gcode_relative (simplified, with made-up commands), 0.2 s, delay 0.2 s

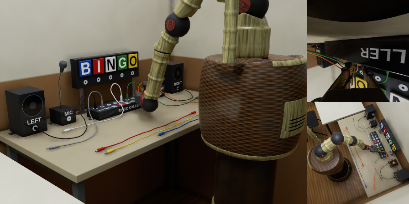R 756 -34 856, 89 -45 -2, 45 89 -2, 20. Base. Camera -696 1089 1308, 73 -62 -27, -65 -76 0

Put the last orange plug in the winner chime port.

G91 G1 X-11.4 Y5.7 Z1.7 A0.2 B0.0 C-0.1 S20.4
